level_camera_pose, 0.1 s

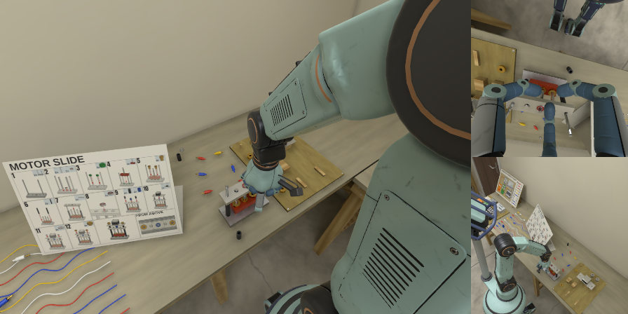R 69 532 330, 1 100 -1, -95 0 -31, 27, tips 0 -22 133, 19 10 132, -19 11 132. Base. Camera 697, 0 74 67, 100 0 0
R517633332501600499405500469027t500500500i500500500m500500500 B500500500

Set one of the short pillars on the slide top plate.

R517633332501600500405501469028 B495529499
